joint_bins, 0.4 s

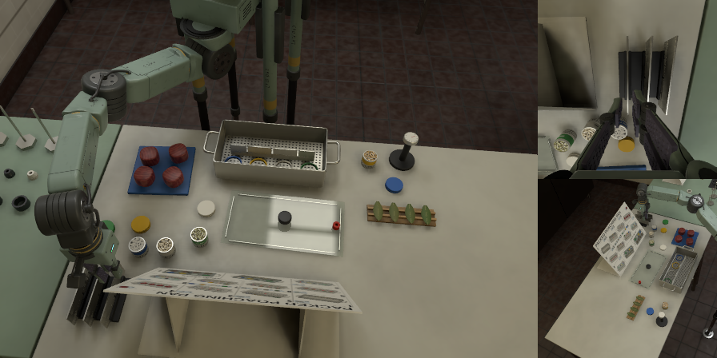R joints 18 108 -90 51 -76 101 17, 872 96 86, 0 0 -100, 30 -95 0, 16. Torso joints 609. Base. Camera 1063 543 933, -53 -22 -82, -39 92 0

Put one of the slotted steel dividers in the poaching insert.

130 122 125 135 125 120 131 34 128 128 128 128
